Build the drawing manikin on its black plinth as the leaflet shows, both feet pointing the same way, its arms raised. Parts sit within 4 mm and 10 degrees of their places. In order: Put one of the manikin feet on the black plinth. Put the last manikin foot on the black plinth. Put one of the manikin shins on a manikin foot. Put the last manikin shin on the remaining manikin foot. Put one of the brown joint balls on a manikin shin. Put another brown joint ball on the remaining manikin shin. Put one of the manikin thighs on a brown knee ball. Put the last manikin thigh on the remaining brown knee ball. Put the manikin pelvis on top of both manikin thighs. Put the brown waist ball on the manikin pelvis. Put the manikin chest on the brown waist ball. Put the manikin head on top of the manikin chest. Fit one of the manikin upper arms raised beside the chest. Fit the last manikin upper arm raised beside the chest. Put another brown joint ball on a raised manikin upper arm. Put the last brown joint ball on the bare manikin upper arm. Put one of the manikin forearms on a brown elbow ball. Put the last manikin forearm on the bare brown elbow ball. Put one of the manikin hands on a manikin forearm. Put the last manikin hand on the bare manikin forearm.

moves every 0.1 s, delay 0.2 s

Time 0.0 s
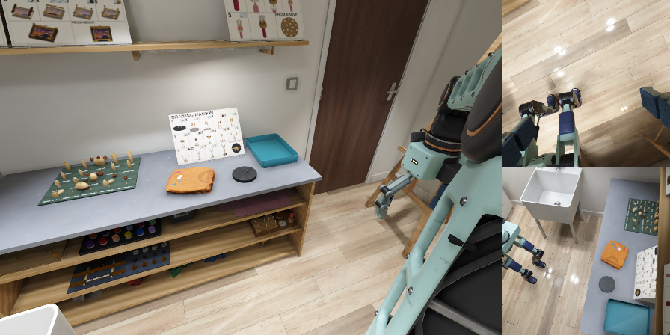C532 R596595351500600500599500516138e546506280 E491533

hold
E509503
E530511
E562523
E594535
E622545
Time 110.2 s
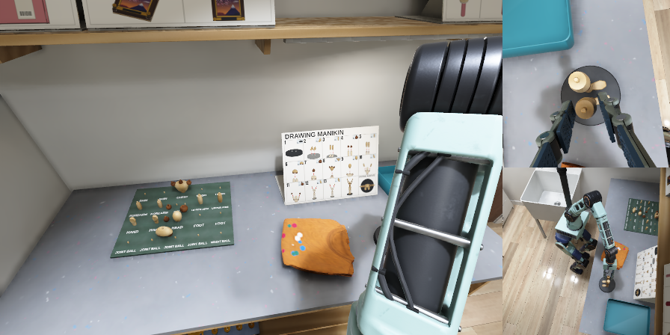C538 R624637363532594510530501404036e552518306 E503539

R500489500
R499477500e499491486
R497469500e497489483
R492469500500501502500
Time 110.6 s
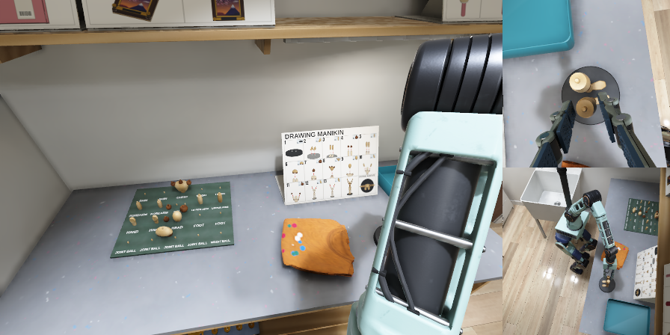C538 R623633363532594511530501404036e551517305 E503539

R474479501500502503500
R457491502500502503500
R447500503499502502500
R446505503499502502510
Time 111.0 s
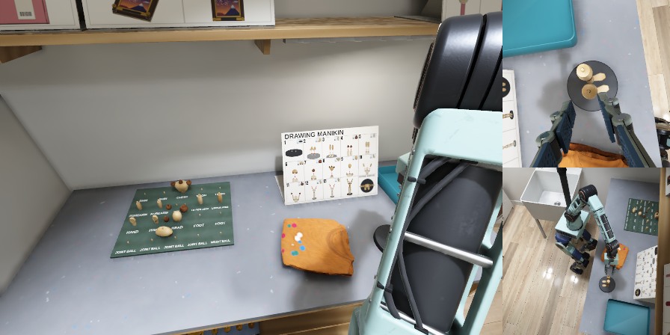C538 R615623363530595511528502404036e548512298 E503539

R447507503499502503500
R446508502500502503500
R446508502500502503500
R446508502499502503500
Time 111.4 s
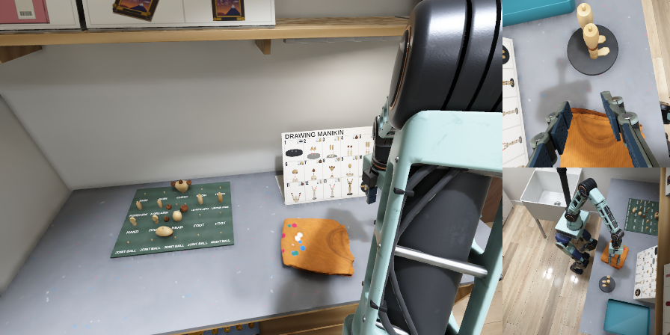C538 R592624364527596509525502403046e540509294 E503539

R446508503499502504500
R446507503500502504500
R447507502500502503500
R447507502499502503500
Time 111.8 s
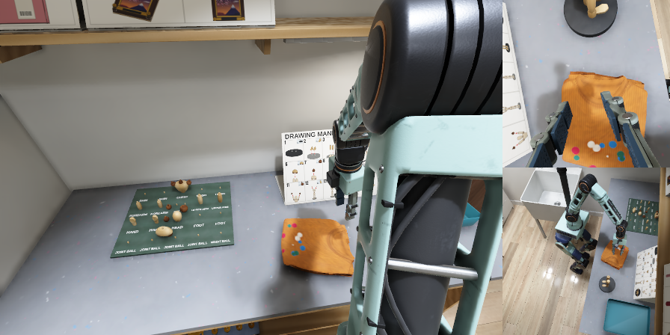C538 R568628365523597508522503402046e533508292 E503539

R446508503499502503500
R447507503500503503500
R447507502500503503500
R446508503499502504500
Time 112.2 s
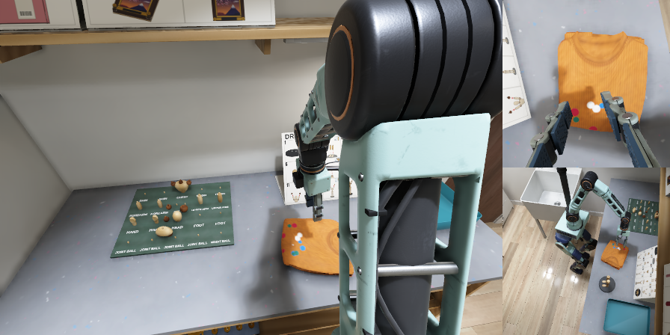C538 R545631366520598506518503402046e526509292 E503539

R446508503499502504500
R447507503500502503500
R447507503500502503500
R447508503500502503500
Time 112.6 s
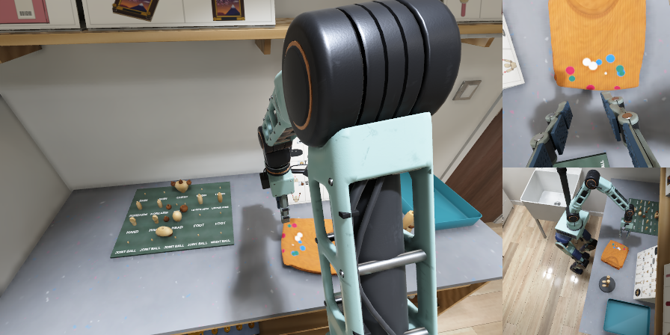C538 R522634367516599505514502401046e519511294 E503539

R446508503500502503500
R446507502500502503500
R446507502499502503500
R447507503499502503500
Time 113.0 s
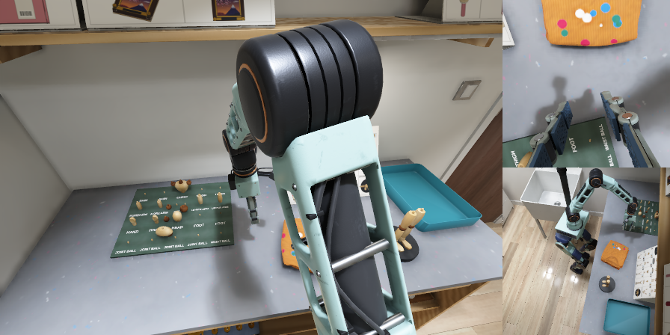C538 R498637368512599504511503401046e511515297 E503539

R447508503500502504500
R446508502500502504500
R446507503500502503500
R446507503500502503500
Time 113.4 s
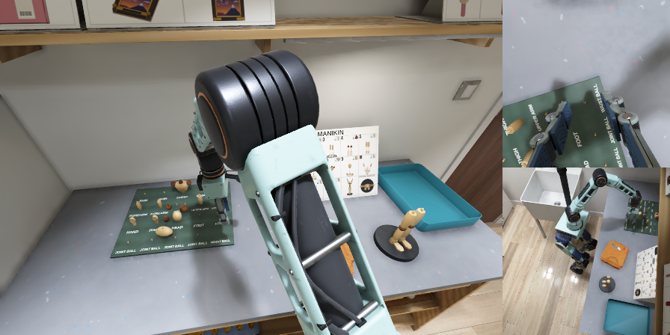C538 R475641369508600502507502400046e501521301 E503539

R446508503500502503500
R447508503500502503500
R446508503499502503500
R447509503499502503500
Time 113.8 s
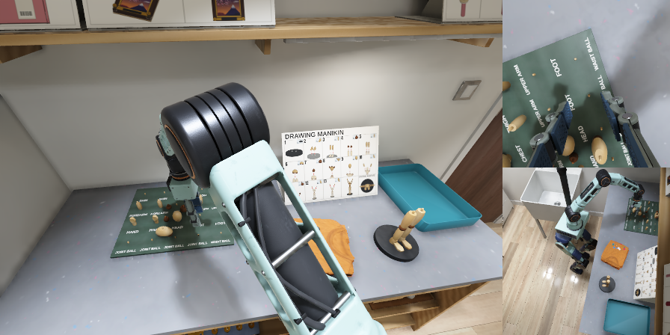C538 R451644370505600501504501400046e491529304 E503539

R448511503500502503500
R453514502500502503500
R465515501500502503500
R480515501
